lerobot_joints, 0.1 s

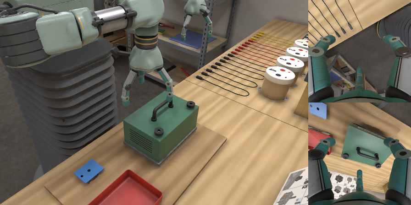R joints 104 13 -91 93 -113 111 142, 473 1 217, 0 0 -100, 15 99 0, 126, tips 0 -71 147, 62 35 147, -62 35 147. L joints 1 110 2 115 -102 101 -97, 336 472 226, 0 0 -100, 0 -100 0, 126, tips 0 71 147, 61 -36 147, -61 -35 147. Torso joints 333. Base. Camera 869 -458 632, -50 63 -60, 77 63 2
{"right_j1.pos": 103.7, "right_j2.pos": 13.1, "right_j3.pos": -91.2, "right_j4.pos": 93.1, "right_j5.pos": -112.5, "right_j6.pos": 111.1, "right_j7.pos": 142.2, "right_grip.pos": 89, "right_thumb_x.pos": 0.0, "right_thumb_y.pos": -71.2, "right_thumb_z.pos": 146.9, "right_index_x.pos": 61.5, "right_index_y.pos": 35.4, "right_index_z.pos": 147.1, "right_middle_x.pos": -61.5, "right_middle_y.pos": 35.4, "right_middle_z.pos": 147.1, "left_j1.pos": 0.7, "left_j2.pos": 110.0, "left_j3.pos": 2.3, "left_j4.pos": 115.4, "left_j5.pos": -102.0, "left_j6.pos": 101.2, "left_j7.pos": -96.6, "left_grip.pos": 89, "left_thumb_x.pos": 0.0, "left_thumb_y.pos": 71.3, "left_thumb_z.pos": 146.8, "left_index_x.pos": 61.4, "left_index_y.pos": -35.5, "left_index_z.pos": 146.9, "left_middle_x.pos": -61.4, "left_middle_y.pos": -35.5, "left_middle_z.pos": 146.9, "t1.pos": 332.7, "forward.pos": 0.0, "left.pos": 0.0, "turn_left.pos": 0.0}

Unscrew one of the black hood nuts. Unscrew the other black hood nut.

{"right_j1.pos": 102.9, "right_j2.pos": 15.0, "right_j3.pos": -92.0, "right_j4.pos": 89.0, "right_j5.pos": -114.2, "right_j6.pos": 111.5, "right_j7.pos": 147.9, "right_grip.pos": 78, "right_thumb_x.pos": 0.0, "right_thumb_y.pos": -65.2, "right_thumb_z.pos": 146.9, "right_index_x.pos": 52.5, "right_index_y.pos": 30.4, "right_index_z.pos": 147.1, "right_middle_x.pos": -52.5, "right_middle_y.pos": 30.4, "right_middle_z.pos": 147.1, "left_j1.pos": 0.8, "left_j2.pos": 110.0, "left_j3.pos": 2.1, "left_j4.pos": 115.3, "left_j5.pos": -102.0, "left_j6.pos": 101.2, "left_j7.pos": -96.8, "left_grip.pos": 77, "left_thumb_x.pos": 0.0, "left_thumb_y.pos": 65.3, "left_thumb_z.pos": 146.8, "left_index_x.pos": 51.4, "left_index_y.pos": -29.5, "left_index_z.pos": 147.0, "left_middle_x.pos": -51.4, "left_middle_y.pos": -29.5, "left_middle_z.pos": 147.0, "t1.pos": 332.7, "forward.pos": 0.1, "left.pos": 0.1, "turn_left.pos": 0.0}
